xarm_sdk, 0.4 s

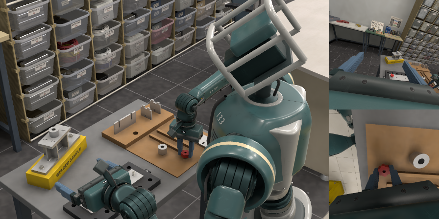R 304 -272 24, 0 0 -100, 100 -9 0, 29. L 395 318 363, 87 -46 -18, -46 -89 3, 110. Base. Camera -78 1122 1124, 27 -80 -54, -95 -31 0
right.set_servo_cartesian([304.0, -272.5, 23.8, -179.9, 0.1, 84.7])
right.set_gripper_position(227)
left.set_servo_cartesian([395.1, 317.5, 362.7, 170.7, -79.3, -18.5])
left.set_gripper_position(850)
base.move(0.0, 0.0, 0.0)

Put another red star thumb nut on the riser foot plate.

right.set_servo_cartesian([304.9, -271.7, 34.7, -179.9, 0.1, 85.5])
right.set_gripper_position(8)
base.move(-0.1, -0.2, 0.0)
